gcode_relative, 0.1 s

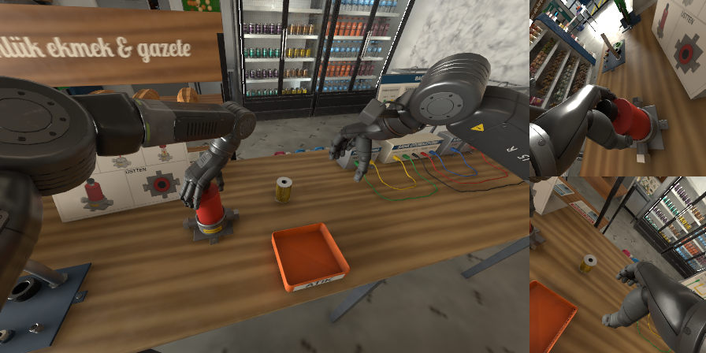R 508 -254 245, 0 0 -100, 98 21 0, 77, tips 15 1 124, 21 93 125, 4 93 125, -12 94 122, -27 95 107. L 543 107 142, 0 1 -100, 50 -87 -1, 73, tips 16 -5 125, 20 -94 125, 3 -93 125, -12 -87 122, -28 -89 109. Base. Camera 176 -12 501, 76 -9 -64, -11 -99 2

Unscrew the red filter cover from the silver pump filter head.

T1 G91 G1 X0.0 Y0.0 Z0.0 A0.0 B0.0 C0.0 S76.9
T2 G91 G1 X0.3 Y0.4 Z-0.2 A0.2 B-0.1 C-8.7 S83.4
T2 M100 (thumb) -0.1 7.0 0.0
T2 M100 (index) -0.1 -4.7 -0.1
T2 M100 (middle) 1.0 -3.9 0.0
T2 M100 (ring) 0.0 -6.0 0.0
T2 M100 (little) 0.0 -5.7 -2.1
